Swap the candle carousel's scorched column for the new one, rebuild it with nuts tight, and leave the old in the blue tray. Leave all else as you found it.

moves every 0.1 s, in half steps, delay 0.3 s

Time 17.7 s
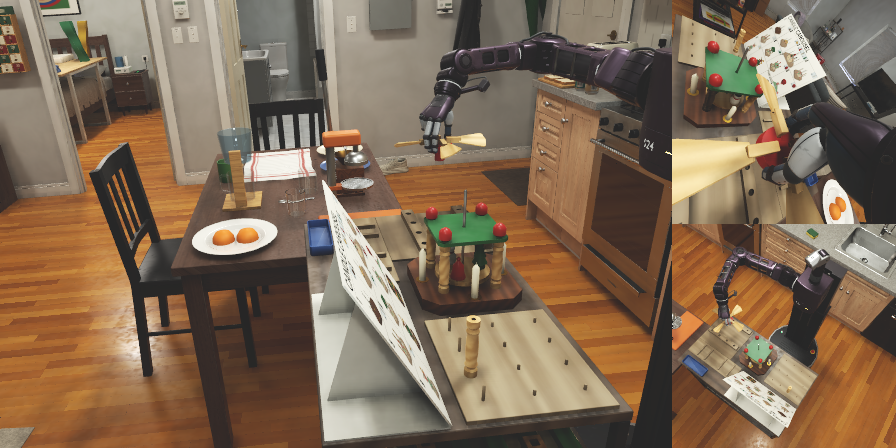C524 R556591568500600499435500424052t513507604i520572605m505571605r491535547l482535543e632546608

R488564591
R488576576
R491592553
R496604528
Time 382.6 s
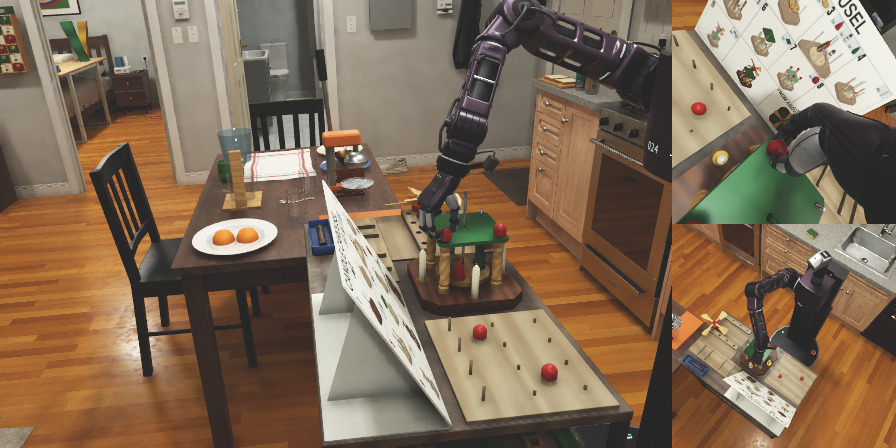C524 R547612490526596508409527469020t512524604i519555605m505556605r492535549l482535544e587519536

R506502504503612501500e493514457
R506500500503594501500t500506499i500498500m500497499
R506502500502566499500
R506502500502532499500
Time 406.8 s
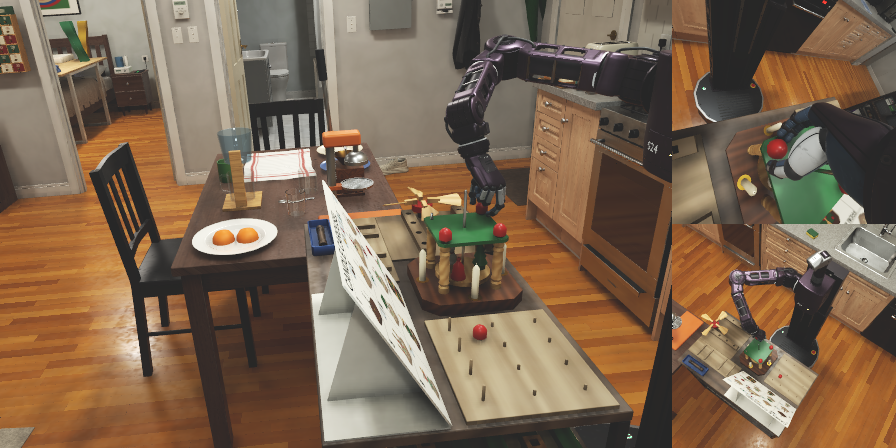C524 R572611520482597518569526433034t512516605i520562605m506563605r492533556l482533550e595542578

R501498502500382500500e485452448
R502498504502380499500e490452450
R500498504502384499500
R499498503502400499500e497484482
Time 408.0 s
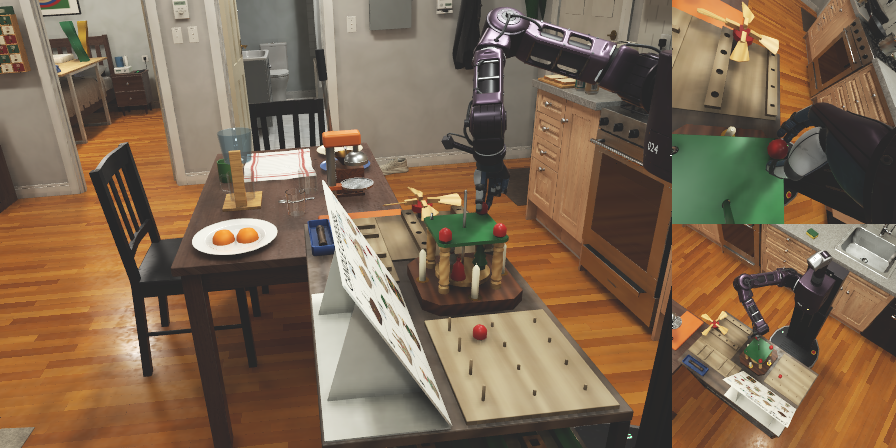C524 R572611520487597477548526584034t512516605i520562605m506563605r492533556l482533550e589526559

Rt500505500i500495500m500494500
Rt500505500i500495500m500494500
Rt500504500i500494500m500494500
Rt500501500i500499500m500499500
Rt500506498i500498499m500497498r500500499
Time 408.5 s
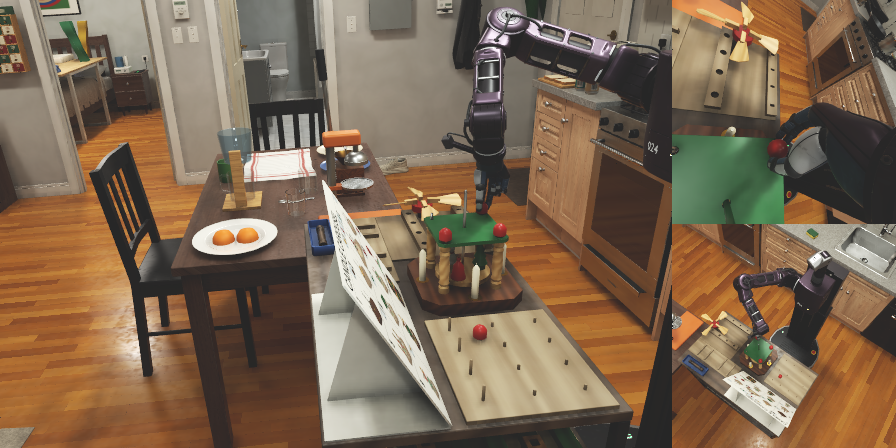C524 R572611520487597477548526584025t513521605i520558605m506558606r492533556l482533550e589526559

Rt501511497i499496498m499496497r500500497l500500498
Rt501512496i499494498m499494497l501500498
Rt501511497
Ri499493498m500493498r500500498l501501498
Rt501507499i499495499m500495499r500500498
R503500497500512500500r500500498l500500498
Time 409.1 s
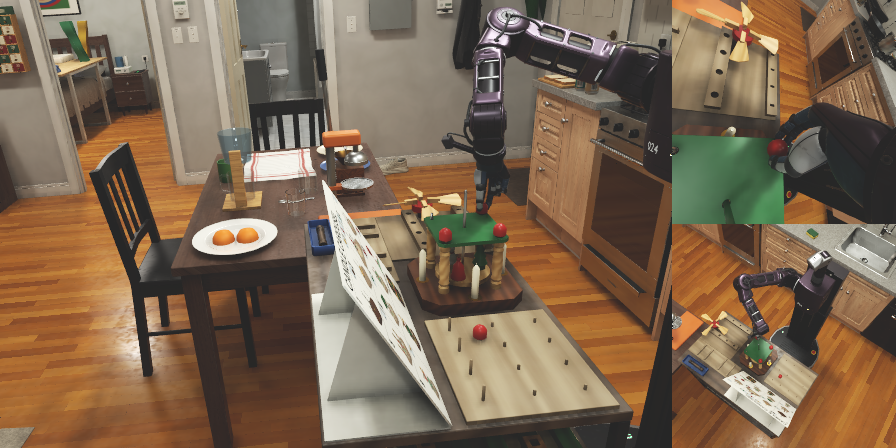C524 R572611520487597477548526584021t513523604i520556605m505557605r492533553l482533548e589526559

R503500497500534500500r500500498l500500498
R505500496500566500500t501508498r500500498e500504504
R504500494500598500500
R504500494500618500500t502509498r500501498l500501498e504506516
R502502495498626501500t502510497i500495498m500496498
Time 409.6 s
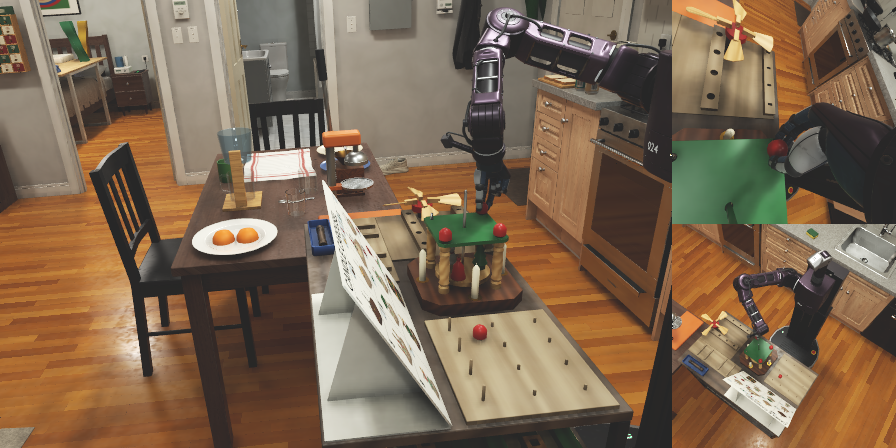C524 R572611520486597478552526581021t512522604i520556605m505556605r492533551l482533546e589527559

R501502493499628503500t502511497i499494498m500495498
R500502494500626500500r500501499l500501499e518532555
R500500494500626500500t503511497e522548565
R498500494498626501500e530544568
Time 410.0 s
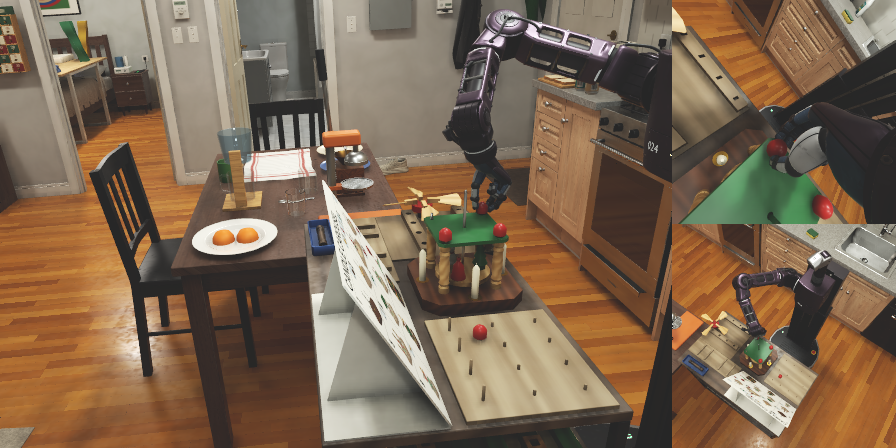C524 R572611520475597495595526518019t512523604i520555605m505555605r492534549l482534544e590528563

R498502494499626503500e533532560
R498502496498626501500r500501499
R497502497498624501500e533510543
R497500499498626501500
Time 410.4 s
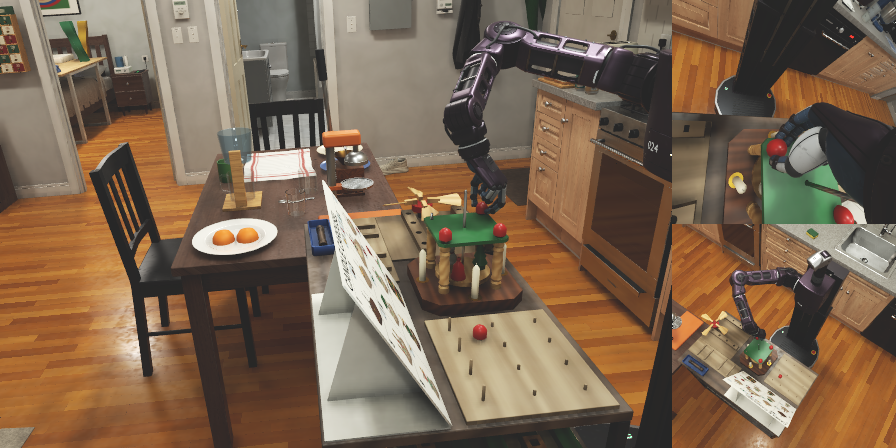C524 R572611520480597517574526438019t512523604i520555605m505555605r492535548l482535543e594535574

R497500499498624501500e526494526
R499502498500620500500e519516525
R498502501500618500500e513542523
R498500501501622502500
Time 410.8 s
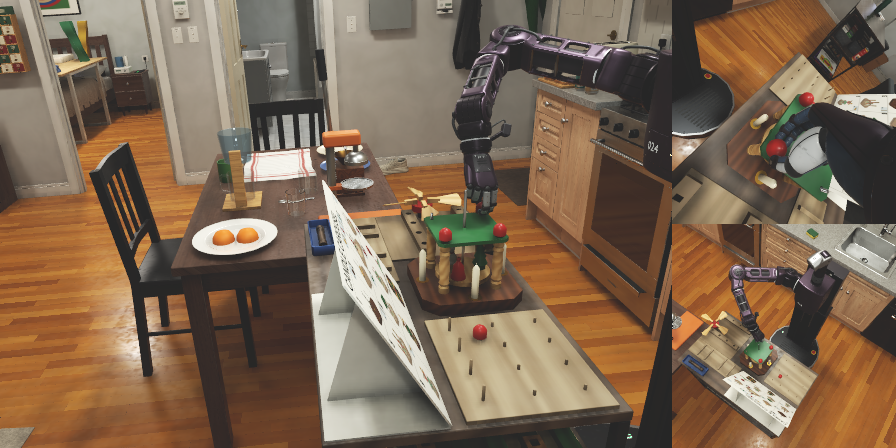C524 R572611520500597526499526403019t512523604i519555605m505555605r492536547l482535543e600537583

R499500503501626502500
R501500502501626502500e482500482
R501500502499626503500e473490466
R503500501501626502500e464462448
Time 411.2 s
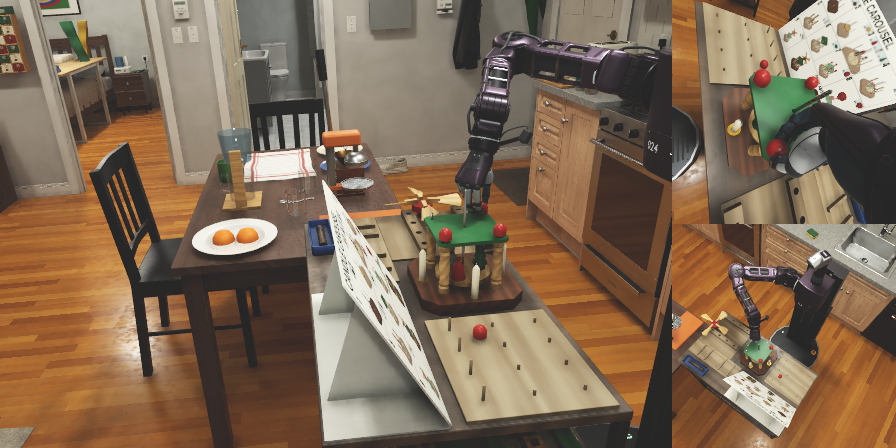C524 R572611520519596519435527429019t512523604i519555605m505555605r492536547l482535543e603541587

R503500501501626502500e460438428
R504502500503624501500e461426414
R504500500503626501500e467436414
R504500500502628499500e474452424
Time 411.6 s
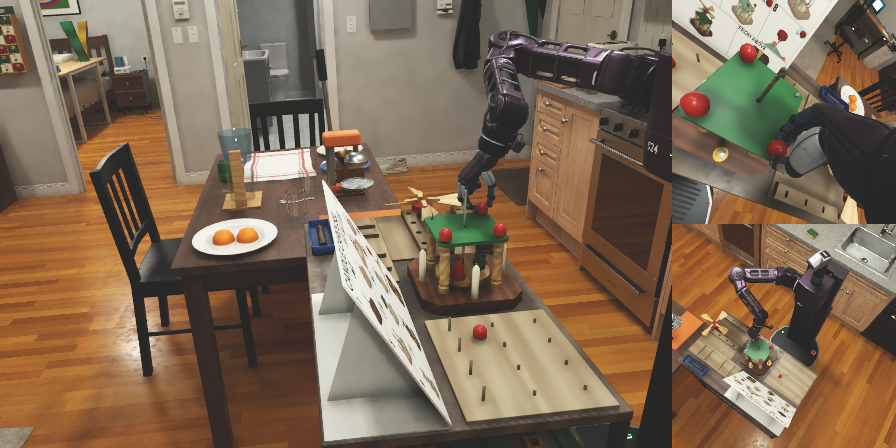C524 R572611520526596494405527517019t511523604i519555605m505555605r492536547l482535543e598538581

R504502500502614499500e482462434
R504500498502584499500e489474453
R504500498502558499500t505511498
R505504496502544499500e501448435
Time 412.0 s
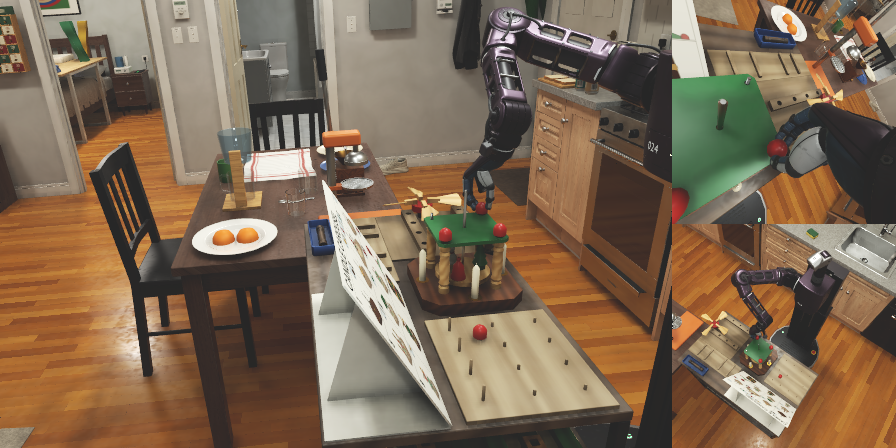C524 R572611520513596476453527584019t511524604i519555605m505555605r492536547l482535543e592526565

R502502499502528499500e507432422
hold
hold
hold
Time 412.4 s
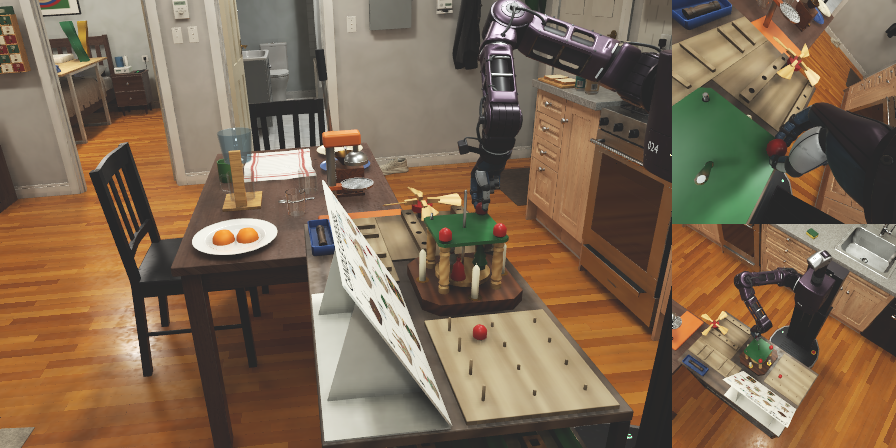C524 R573611520501596473497527596019t513523604i519555605m505554605r492536547l482535543e590520556

hold
R499502498503484501500t501507498i500496499m500497499e500504504
R499502498502464499500t500501500i500499500m500499500e498514522
R497502497500428500500t500498500i500502500m500502500e501530549
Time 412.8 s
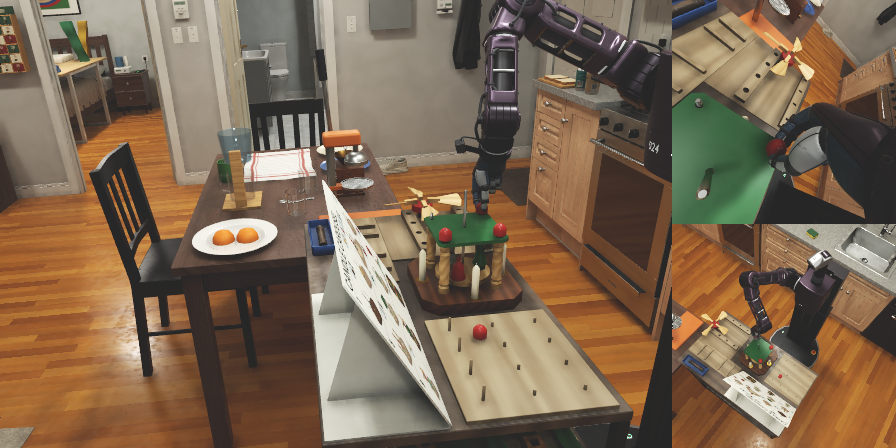C524 R573611520499596473503527596019t513524604i519555605m505555605r492536547l482535543e591514550

R495502498500398500500t500496500i500504500m500504500e505536565
R496500495501384502500t499494500i500506500m500507500r500499501l500500501e510540572
R498500494503380501500t499495500i500506500m500507500r500498503e516542576
R499500492501380502500i500503500m500504500r500499505l500498504e522548582
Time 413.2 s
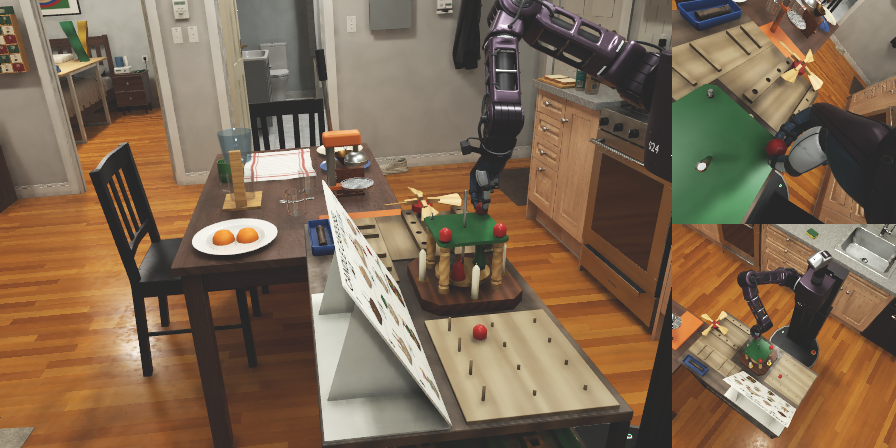C524 R572611520506596474480527594021t514522605i520556605m505555605r492536547l482535543e591517555

R500500494500380500500r500499504l500499503e531566591
R501498493500380500500l501498505e535572587
R500498496501380502500m501500500r500500502e538560571
R502498495501380502500l501499503e534542553
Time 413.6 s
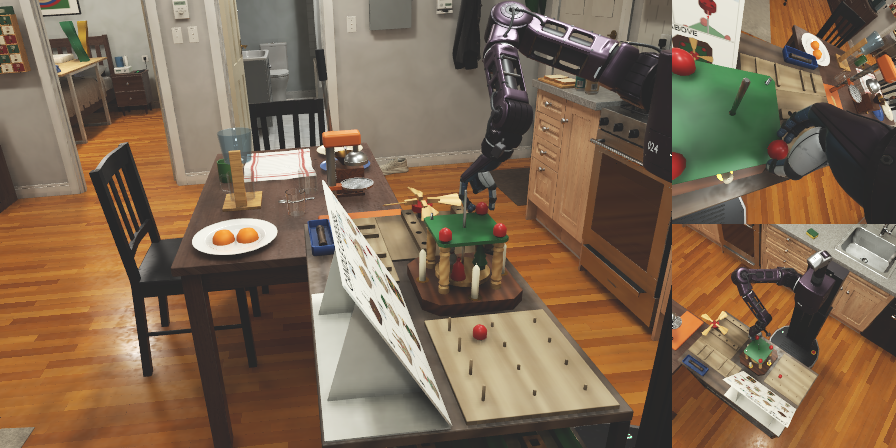C524 R572612520523596487417526550034t513516605i520563605m505563605r492534550l482534544e594525569

R504500494500382500500r500500502
R504500494500382500500
R502500495500382500500r500500502
R504500494500380500500
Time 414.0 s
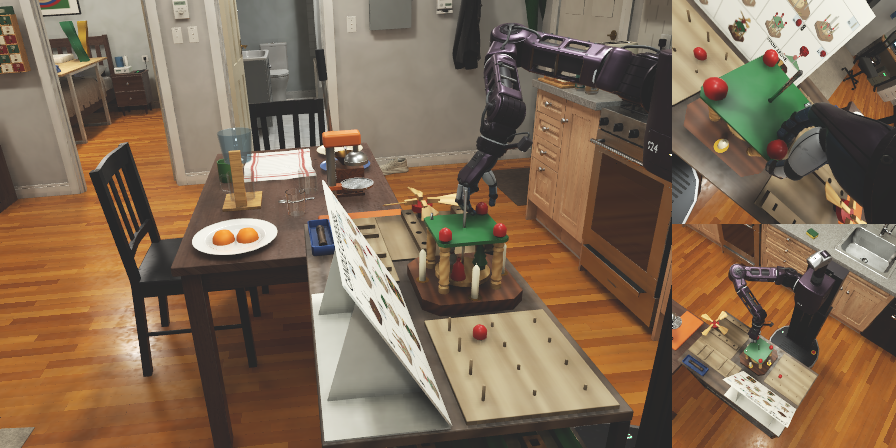C524 R572611520525596508408526472034t513516605i520562605m505563605r492534553l482532549e601537583

R505500496500380500500
R506500498500378500500
R506498498502380499500
R506498498502382499500
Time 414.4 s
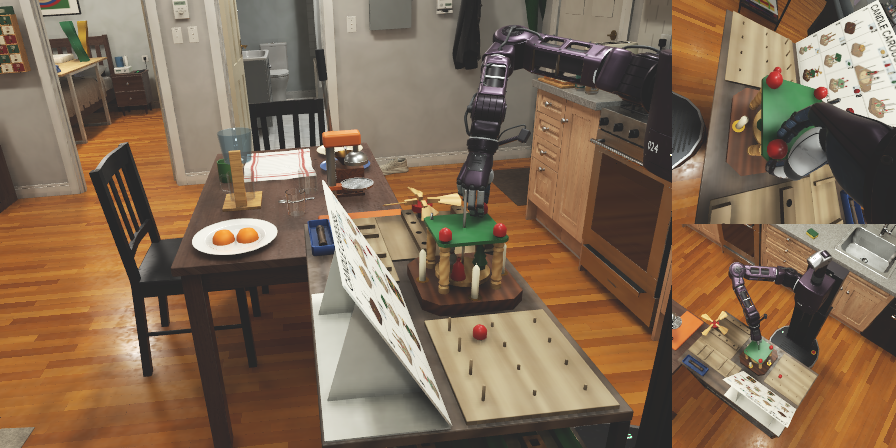C524 R572611520512596523458526413034t513516605i520562605m506563605r492534555l483532550e602538585

R506500500500380500500e472510468
R504500500500380500500e472498464
R505500502500380500500e469488454
R504500500502380499500e471472449
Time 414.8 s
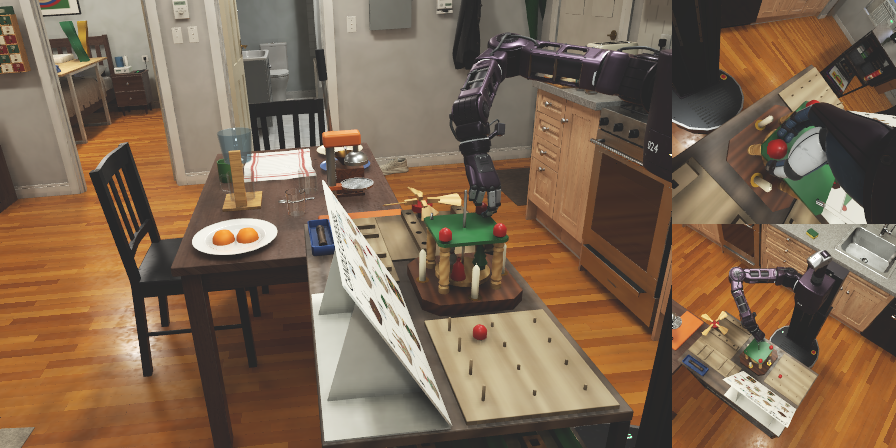C524 R572611520493596525527526407034t513516605i520562605m506563605r492534555l483532550e598542581

R503498501502380499500e473458444
R502498504503382501500e479450444
R502498504501382502500e486452450
R502500504500382500500e492454454
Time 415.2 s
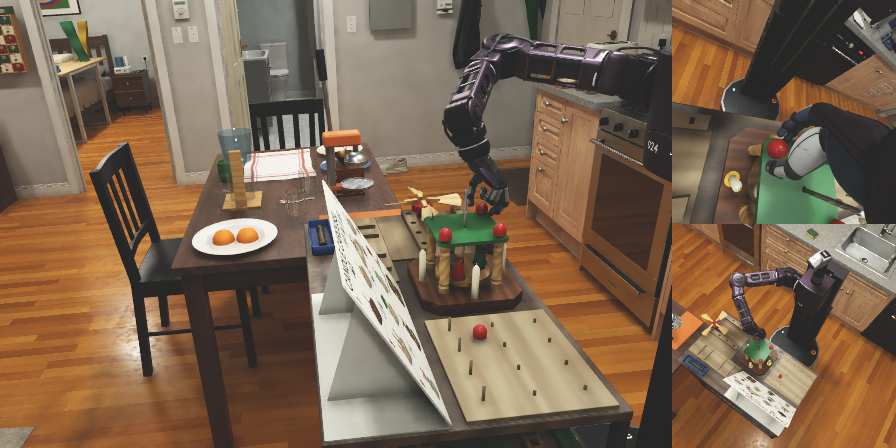C524 R572611520476597508591525467034t513516605i520562605m506563605r492534555l483532550e592539573

R499498503502384499500
R498498501502400499500e497480477
R500498500500422500500e500482485
R500498500500456500500
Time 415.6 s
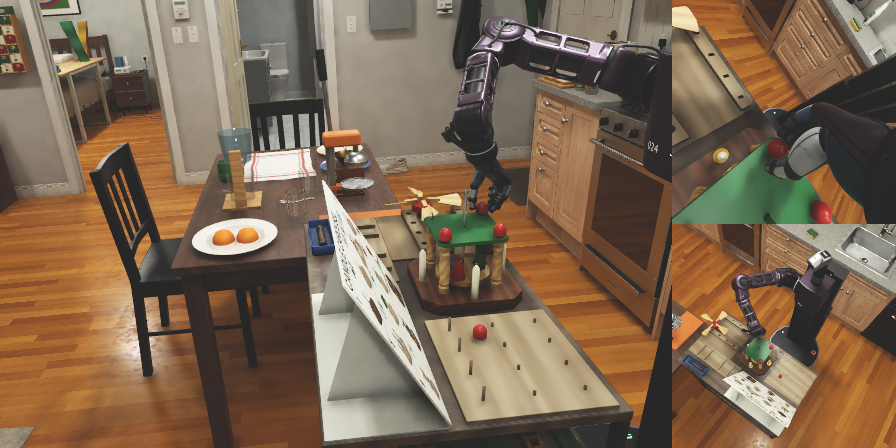C524 R572612520477596488586526545034t513516605i520562605m506563605r492534555l483532550e589530563

hold
R501500497500498500500
hold
hold
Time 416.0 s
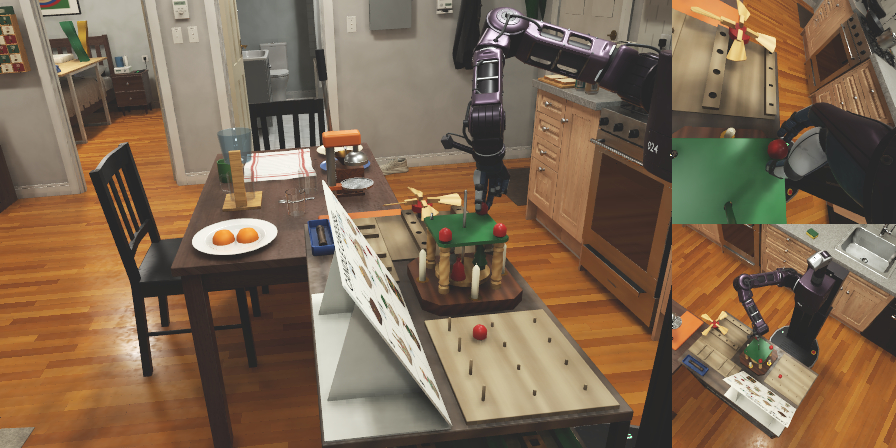C524 R572611520487597477549526583034t513516605i520562605m506563605r492534555l483532550e589526559

Rt500505500i500496500m500495500
hold
Rt500505500i500496500m500495500
Rt500505500i500496500m500495500
Rt500505500i500496500m500495500
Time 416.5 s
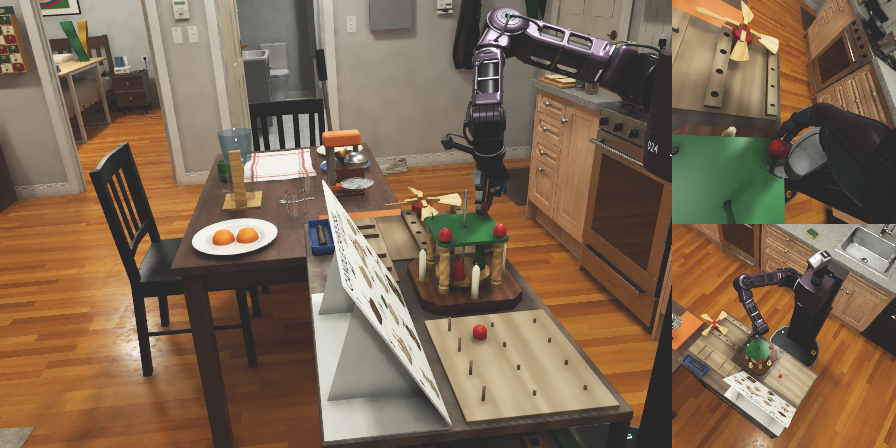C524 R572611520487597477548526584030t513518605i520561605m506560605r492534555l483532550e589526559

Rt500505500i500496500m499500500
Rt500502499i500501500m500499499
Rt500506498i500499499m500496498r500500499
R503500497501512502500t501510497i499496499m500494498r500500497l500500498
R504500498501534502500t500508498
R505500496500566500500e500504504
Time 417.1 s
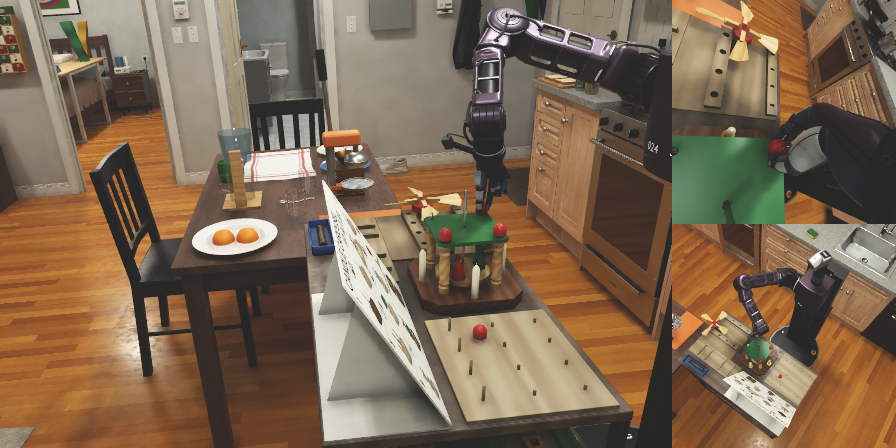C524 R572611520487596477548526584022t513522605i520557605m505557605r492534555l483532550e589526559

R505500496500598500500t501508498i500497499r500500498l501500498
R504500494500618500500t502509498m500496499r500500498e504506516
R502500495498624501500t503510498i500497499r499500498l501500498
R501500493498626501500t503511497i499496499m500495498r499500498l500500498
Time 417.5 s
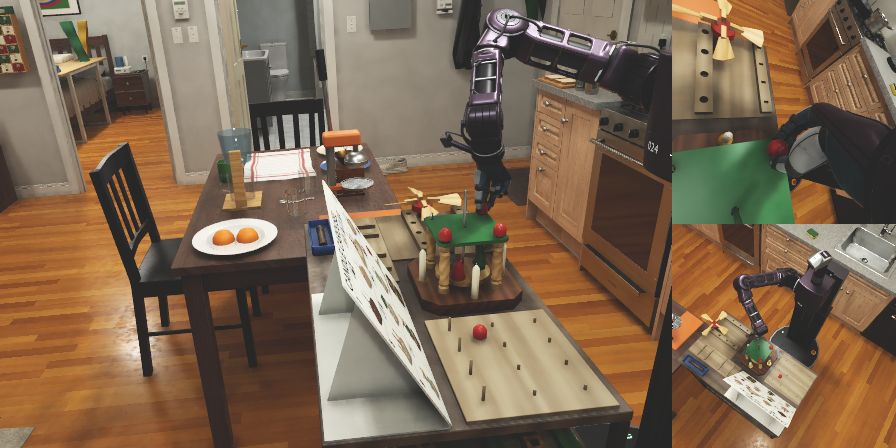C524 R572611520482596481566526570020t511523604i519556605m505556605r492534553l482532548e589527560

R501500493498624501500t503511497r500500498e518532555
R500500494498626501500r500501498l500500498e525544567
R500500496498628501500r500501498l500501499e530546568
R498500496500628500500l500501499e533532560
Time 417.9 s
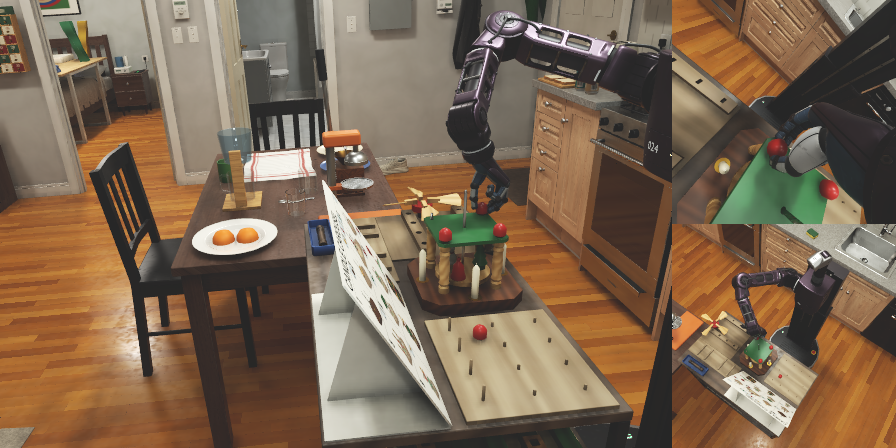C524 R572611520474596498596526507020t512523604i520556605m505556605r492534551l483532546e590529564

R498500496500626500500e534520551
R498500496498626501500e533512543
R499500498499622503500
R499500498499618503500
